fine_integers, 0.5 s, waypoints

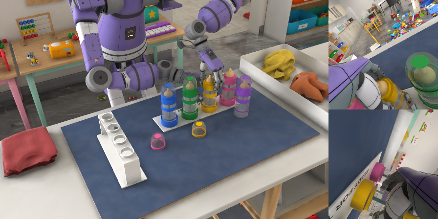R 456 159 74, 96 3 -27, -3 100 1, 51, tips 15 14 124, 23 79 125, 6 80 125, -10 43 56. L 465 159 138, 0 0 -100, -97 -24 0, 51, tips 16 -13 124, 24 -78 125, 6 -79 125, -10 -40 64. Base. Camera 1401 -518 841, -73 36 -58, 47 88 -4
45591,15938,7407,-231,18481,258,5068,1502,1368,12440,2342,7921,12548,576,7950,12532,-999,4308,5591,46515,15910,13766,24705,-19358,-46,5083,1591,-1264,12435,2370,-7844,12509,580,-7850,12504,-970,-4024,6350,0,0,0

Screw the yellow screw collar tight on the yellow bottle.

45579,15953,7414,-232,18478,272,3568,1704,4052,11931,2238,6490,12329,538,6735,12230,-999,4317,5593,46354,15826,13732,13337,-28323,-16,3583,1591,-3964,11935,2270,-6444,12309,580,-6450,12204,-969,-4027,5882,0,2,0
